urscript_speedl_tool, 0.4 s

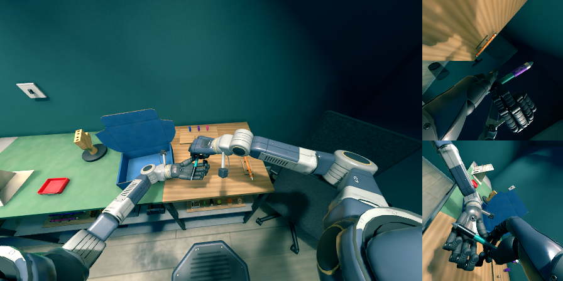R -58 503 359, -21 93 29, -94 -27 19, 7, tips 16 34 124, 24 56 126, 6 57 125, -10 43 56, -22 42 51. L -44 478 324, 67 -74 -4, -74 -66 -14, 0, tips 65 -95 80, 23 -80 105, 4 -84 111, -13 -78 106, -31 -68 91. Base. Head -5 48. Camera 1483, 0 74 67, 100 0 0

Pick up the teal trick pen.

speedl(in_tool([-0.001, -0.012, 0.011, 0.00, 0.00, 0.00]), a=5) # right
rq_move(255) # right
set_thumb([0.000, 0.000, 0.000]) # right
set_index([0.000, 0.000, 0.000]) # right
set_middle([0.000, 0.000, 0.000]) # right
set_ring([0.000, 0.000, 0.000]) # right
set_little([0.000, 0.000, 0.000]) # right
speedl(in_tool([0.000, 0.000, 0.000, 0.00, 0.00, 0.00]), a=5) # left
rq_move(255) # left
set_thumb([0.000, 0.000, 0.000]) # left
set_index([0.000, 0.000, 0.000]) # left
set_middle([0.000, 0.000, 0.000]) # left
set_ring([0.000, 0.000, 0.000]) # left
set_little([0.000, 0.000, 0.000]) # left
set_base([0.000, 0.000, 0.000])
set_head([0.00, 0.00])
